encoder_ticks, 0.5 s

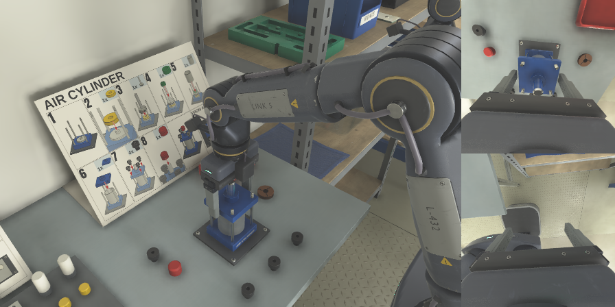R joints -33 -5 -20 110 -21 80 18, 329 -235 207, 0 0 -100, 0 -100 0, 110. L joints -28 32 -29 88 -6 64 5, 502 194 111, 0 0 -100, 0 -100 0, 87. Torso joints 424. Base. Camera 141 588 650, 53 -58 -62, -74 -67 -1
1674,1993,1825,3305,1803,2955,2257,110,1731,2417,1719,3051,1984,2771,2106,87,424,0,0,2048

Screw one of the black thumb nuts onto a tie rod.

1674,1993,1825,3305,1803,2955,2257,110,1720,2400,1718,3030,1978,2811,2111,92,424,0,0,2048
